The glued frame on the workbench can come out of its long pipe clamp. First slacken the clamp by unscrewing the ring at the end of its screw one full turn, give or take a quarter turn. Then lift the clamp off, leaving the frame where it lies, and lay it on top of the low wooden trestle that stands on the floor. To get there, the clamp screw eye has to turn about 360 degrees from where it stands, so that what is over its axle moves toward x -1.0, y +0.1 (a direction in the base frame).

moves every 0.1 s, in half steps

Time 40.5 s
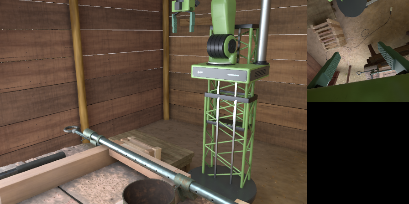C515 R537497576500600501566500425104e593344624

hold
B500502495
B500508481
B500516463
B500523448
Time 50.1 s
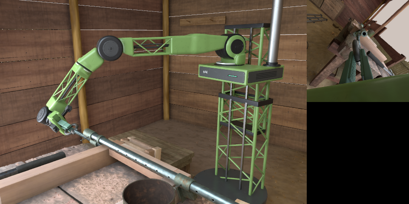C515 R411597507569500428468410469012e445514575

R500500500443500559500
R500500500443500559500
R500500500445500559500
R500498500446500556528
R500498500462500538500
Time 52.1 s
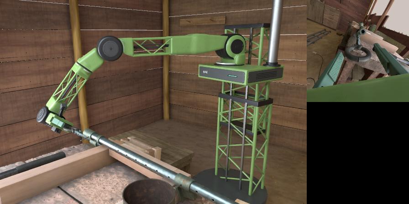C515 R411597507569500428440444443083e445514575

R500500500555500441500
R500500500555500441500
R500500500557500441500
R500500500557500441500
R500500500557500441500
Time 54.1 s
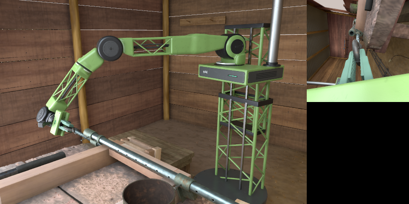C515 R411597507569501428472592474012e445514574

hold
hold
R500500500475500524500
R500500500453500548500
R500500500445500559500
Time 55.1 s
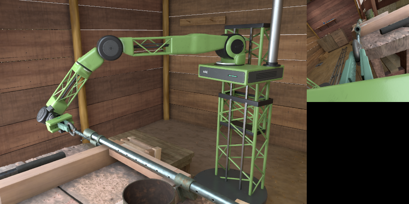C515 R411597507569501428428508431012e445514575

R500500500442500558500
R499502498443500559500
R499502498443500559500
R499502498443500559500
R500502500443500559500
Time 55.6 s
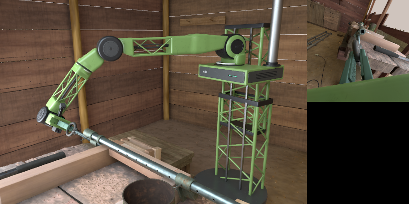C515 R411597507569500428444436447012e445514575

R500500500443500559500
R500500500443500559500
R500500500443500559500
R500500500445500559500
R500500500446500558516
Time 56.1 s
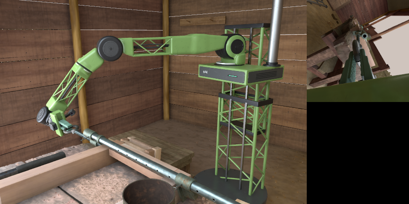C515 R411597507569500428492401492012e445514575

R500500500463500540500
R500498500485500515500
R500500500
R500500500500500500500
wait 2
R482500519500500500516
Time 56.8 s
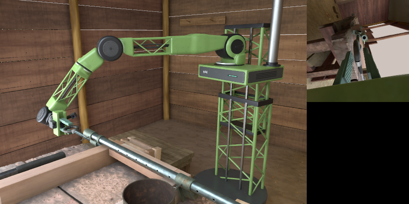C515 R411597507569500428504400504028e445514575

R463498540500498504500
R455482552498492516500
R464460544496484526500
R492440512495482533500
R524434479495482533500
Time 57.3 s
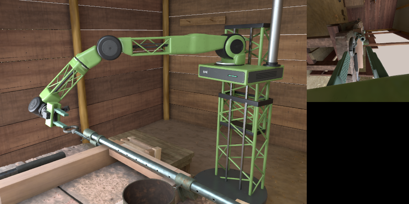C515 R403590516575511434521402507044e443511580

R546436454497482534500
R551448447497480534500
R556458443495480533500
R559464440495480533500
R560470437497482534500
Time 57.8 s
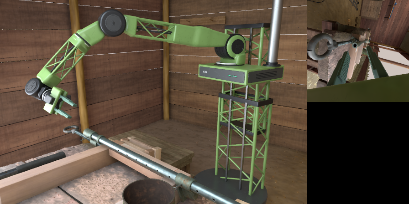C515 R417576502578532447547414518044e451482565

R561478435497482534500
R561484435495480535500
R560488433495480535500
R560492431496482532500
R560494431496482532500
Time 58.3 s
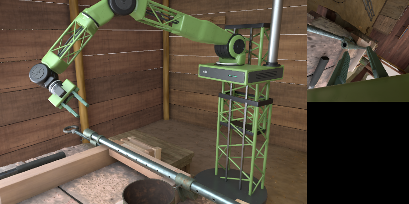C515 R432572486574552457566431530044e465461549

R560500431497482534500
R560502433495482535500
R560506431495482535500
R560508431497482534500
R559510429496482532500
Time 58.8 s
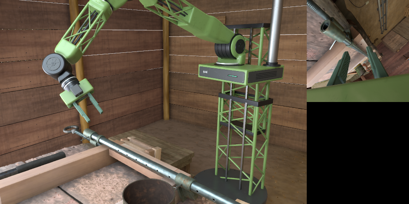C515 R450573465559573467578458546044e481446533

R559512429495482533500
R557516430495482535500
R558516432495482535500
R558520432497482534500
R555522431496482532500
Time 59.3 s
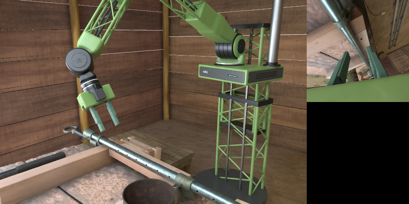C515 R466577446539588472578485561044e498437518

R548518440495484528500
R539516453497488523500
R526512469497492514500
R517508480499496507500
hold
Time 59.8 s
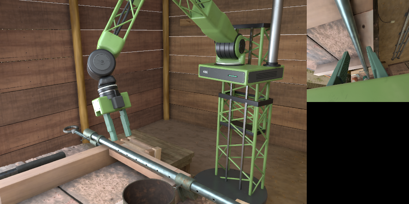C515 R475581435526593473572500569044e509435509

R503500497
hold
R500500500
R500504500501500502500
R504520494507500506500
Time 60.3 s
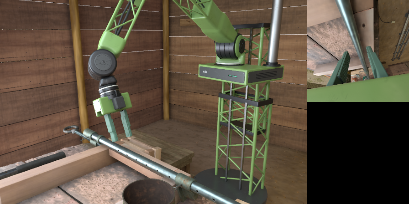C515 R475581434525593473572500569044e510436508

R510538489511500510492
R512550486511500510500
R509546490510500509489
R506536493
R507526495502500504500
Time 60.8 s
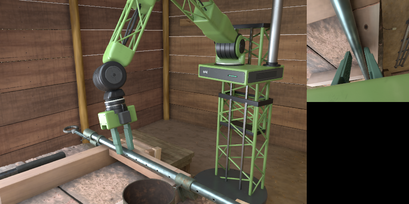C515 R478592431519596481572500569033e513443501

R504514498
R502506499
hold
R500502500500500500467
hold
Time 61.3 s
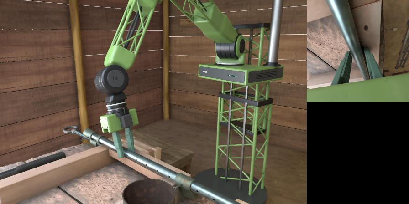C515 R478594431518597481572500569033e513444500

hold
hold
hold
hold
hold
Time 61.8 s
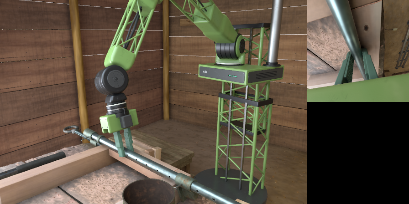C515 R478595431518597481572500569023e513444500

hold
R499492498497500503500
R499484498492500508500
R497470497486500513500
R497454497483500516500
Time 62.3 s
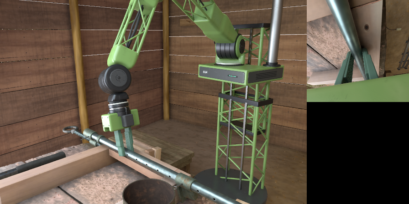C515 R478594431514597478572505569023e514440501

R495436498485500515500
R497424499487500514500
R498414501490500511500
R500430500494500507500
R499464498
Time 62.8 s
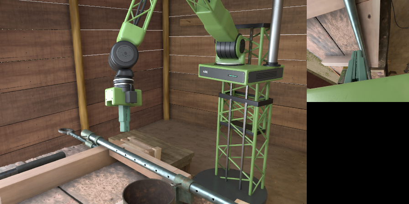C515 R477575430502594466570523567000e520424508

hold
hold
R497508499506500498540
R494516502513500494540
R492530501520500491540
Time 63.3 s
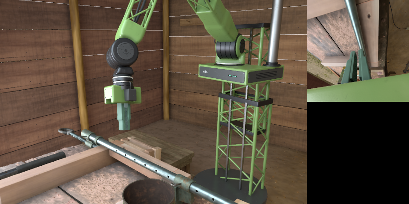C515 R477575430503595470571519568013e520425507

R492538501523500492531
R496546502523500492500
R498548501521500493496
R500552500515500494500
R504550498507500497488
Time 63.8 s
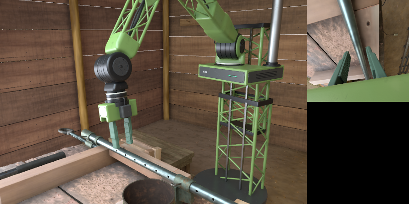C515 R476587430510599488571501570037e517439500

R505542496
R505532496
R501522497
R500512500
hold
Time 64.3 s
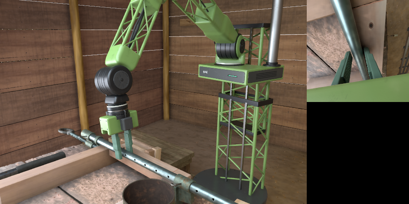C515 R476595430510599489571500570032e516445497

R502504499500500500468
hold
hold
hold
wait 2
R500496500
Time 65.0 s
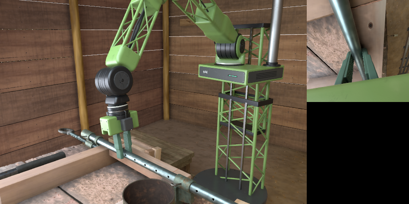C515 R477595430510599489572500570023e516445497

R500490500
R500480500500500500500
R500468500
R500450500
R498436501
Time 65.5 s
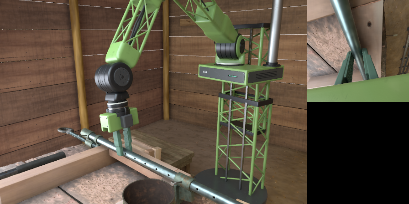C515 R477591430510599489572500570023e517442498

R500424500
R498418501
R493400505
R493418509
R493450509
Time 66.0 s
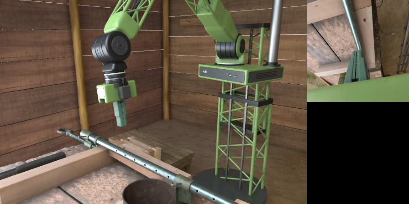C515 R476569431510599489572500570000e521428504

R495482504
hold
hold
R499508498507500495540
R498516494512500488540
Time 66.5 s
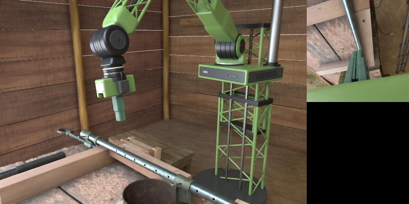C515 R475567431511599490572499570000e520428505

R496530491518500481540
R496532491523498477534
R496534491526498474500
R496536491526500474500
R497536493527500476500
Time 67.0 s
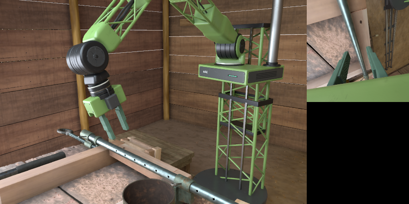C515 R474575429530595509568472568043e513451497

R499536494527498476500
R502538495526498474500
R503536497526500474500
R504530500523500477500
R508526503518498481500
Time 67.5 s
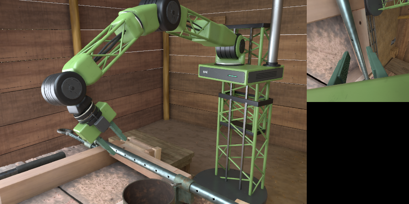C515 R474584428550581531558442557043e506484489

R508520503513500486500
R505514502509500492500
R503506503505500496500
hold
hold
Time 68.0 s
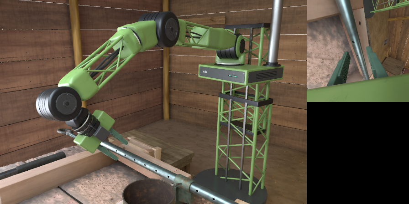C515 R475587429557573538552432552043e505495488

hold
R507510501493500505500
R514520507486500513493
R518524512485500515500
R517526510486502513489
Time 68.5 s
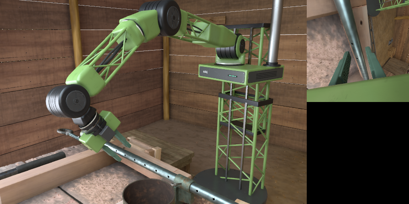C515 R478591430552579533556440557036e507484488

R513526505491502508500
R509516505494500507500
R503510503
R503504501
R500502500
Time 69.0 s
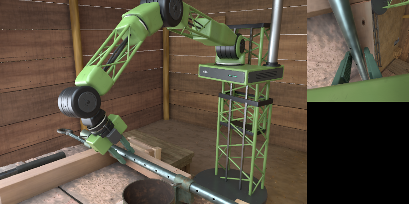C515 R480595431548583528559446559032e508478489

hold
R500500500500500500468
hold
hold
hold
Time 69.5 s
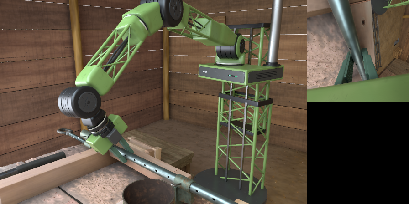C515 R480595431548583528559446559023e508478489

hold
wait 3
R498496501
R498492501
R497486499
R496482495
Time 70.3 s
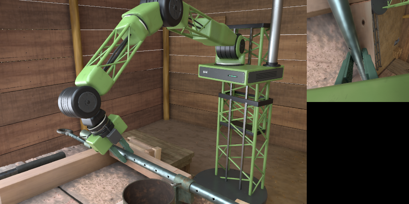C515 R480595431548583528559446559023e508477489

R489478490
R482478484500502500500
R476476480
R475478478500502500500
R478484479
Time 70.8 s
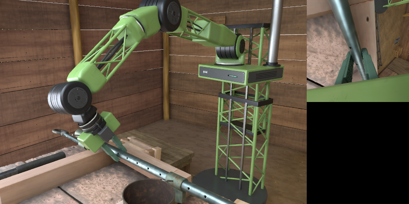C515 R476592427548583527560446559023e507482489

R484492483
R488494488
R492490491500500500500
hold
hold
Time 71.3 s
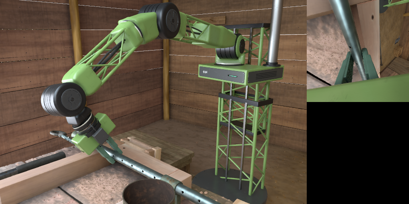C515 R472592424548583528561446558023e506488488

hold
hold
R497494497
R493498494
R493504494
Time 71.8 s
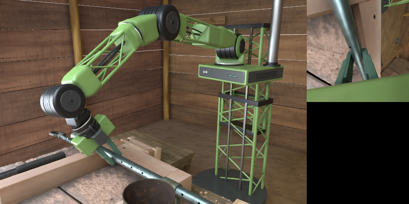C515 R472593423548583528560446558023e506489488

R498512496500500500516
hold
R500500500
R498504501499500498500
R500502500497500499504
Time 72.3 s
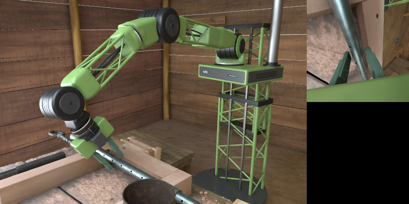C515 R472594423549583527560446558041e505492488

R500496496492502506500
R500490489485504511500
R496484486477502517500
R493484488473502523500
R491480495472502525500
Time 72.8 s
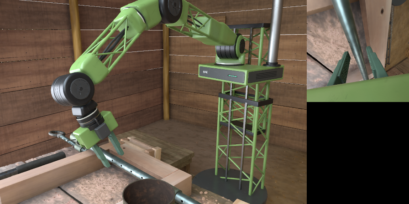C515 R471591420536593510568466565043e508474490

R489482500472500527500
R487488506473500529500
R487490510476500530500
R485494515478500531500
R482498519479500533500
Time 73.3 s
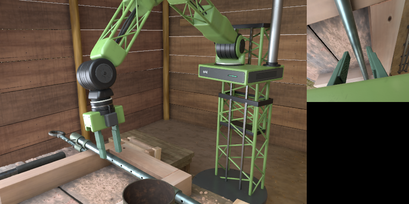C515 R467589423510599488572501569043e513450497

R479500522480500535500
R476498525483502536500
R474500526485504535500
R475500524484504533500
R485500515486502523500
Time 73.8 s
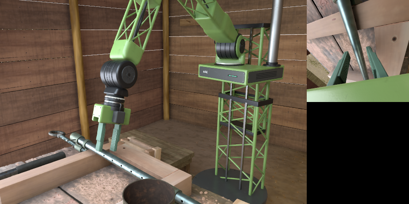C515 R461589429480594472568534565043e516437501

R495500504490500513500
R500500500492500508500
R500502500492498506500
R499500503492500508500
R496500502492500508500
